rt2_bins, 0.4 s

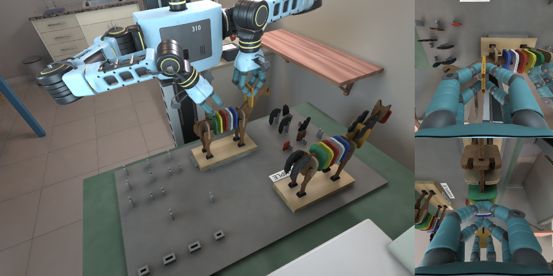R 409 -26 1025, 0 53 -85, -100 0 0, 0, tips 18 -4 129, 19 5 129, -19 3 129, -19 -6 129. L 411 90 1055, -1 5 -100, -1 -100 -5, 0, tips 19 7 130, 19 -8 130, -19 -7 130, -19 7 130. Base. Camera 922 -252 1419, -69 25 -68, 40 91 -7

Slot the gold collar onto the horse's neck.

0 128 128 128 128 128 128 255 128 128 128 128 128 128 128 128 128 128 128 128 129 128 119 128 128 128 255 128 128 128 128 128 128 128 128 128 128 128 128 128 128 128
